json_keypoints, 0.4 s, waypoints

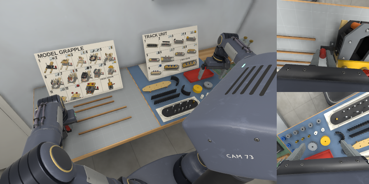R 410 -454 161, 0 0 -100, 34 94 0, 110. L 436 334 75, 21 0 -98, 1 100 0, 20. Base. Camera -43 204 749, 61 -29 -73, -39 -92 4
{"right": {"points": [410.1, -454.1, 281.5, 388.0, -514.8, 161.3, 432.5, -392.6, 161.7]}, "left": {"points": [411.0, 334.6, 192.5, 435.9, 354.2, 75.1, 435.5, 314.7, 75.1]}, "base": [0.0, 0.0, 0.000]}

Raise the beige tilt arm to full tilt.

{"right": {"points": [409.6, -454.6, 281.4, 388.4, -515.4, 161.1, 431.9, -392.9, 161.7]}, "left": {"points": [432.4, 334.0, 208.7, 442.0, 343.9, 89.1, 442.0, 323.9, 89.1]}, "base": [0.0, 0.3, 0.001]}
